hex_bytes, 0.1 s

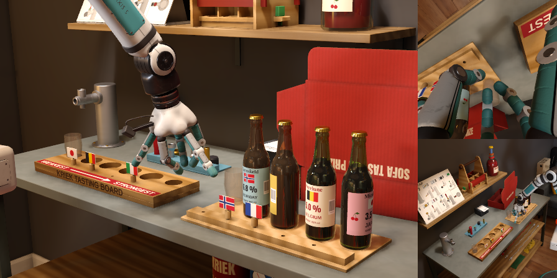R -65 388 1333, 20 96 17, 56 -26 79, 22, tips 0 -19 146, 112 -36 130, 11 15 147, -11 15 146, -109 -36 133. Camera 510, -1 24 97, 100 2 0

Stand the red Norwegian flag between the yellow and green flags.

6D37CC81E867818834DCA80080080080080080080080080080080080081780D817
